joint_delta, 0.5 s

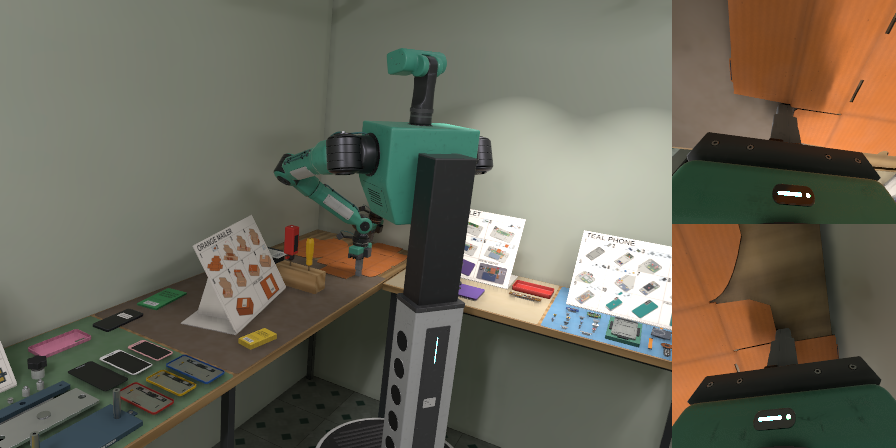R joints 69 18 -107 39 92 -46 -9, 781 -239 14, 23 6 -97, 55 -83 8, 0. L joints 74 8 -125 95 68 -55 133, 422 -16 12, -1 -1 -100, 56 -83 0, 0. Torso joints 843. Base. Camera -1492 966 801, 88 -40 -26, -39 -92 7

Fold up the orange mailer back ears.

R532549429630443519750500 L519579484517501525315500 T499 B500500500
